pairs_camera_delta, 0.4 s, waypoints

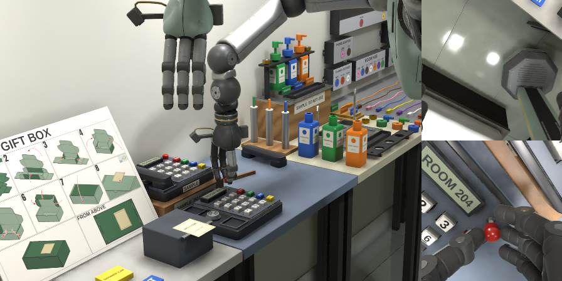R 44 92 1849, 3 94 33, -29 -30 91, 14, tips 0 -16 145, 23 12 146, 0 16 147, -23 13 147. L -30 -85 1130, 4 95 31, 16 -32 94, 126, tips 0 76 145, 23 -74 147, 0 -74 147, -23 -74 147. Base. Camera 743, -3 -95 -31

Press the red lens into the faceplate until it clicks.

R: position x=+0 y=+10 z=+2 rotation rx=+3.0 ry=-0.5 rz=+0.8 grip=-14 thumb thumb_x=+0 thumb_y=+3 thumb_z=-1 index index_x=+0 index_y=+0 index_z=+0 middle middle_x=+0 middle_y=-4 middle_z=-1 ring ring_x=+0 ring_y=+0 ring_z=+0 | L: position x=-1 y=+0 z=+0 rotation rx=+0.0 ry=+0.0 rz=+0.1 | base forward=+0 left=+0 turn_left=+0.0
